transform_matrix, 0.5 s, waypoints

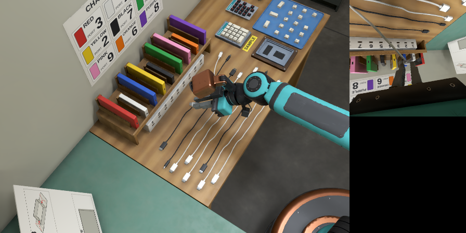R 694 -67 165, 78 29 -56, -37 93 -4, 15. Camera 380 472 1199, 30 -39 -87, -86 -51 -6
matrix: -0.503 -0.373 0.779 0.694 -0.240 0.927 0.289 -0.067 -0.830 -0.042 -0.556 0.165; gripper: 0.015

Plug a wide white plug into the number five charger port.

matrix: -0.566 -0.011 0.825 0.739 -0.011 1.000 0.006 -0.138 -0.825 -0.005 -0.566 0.082; gripper: 0.000
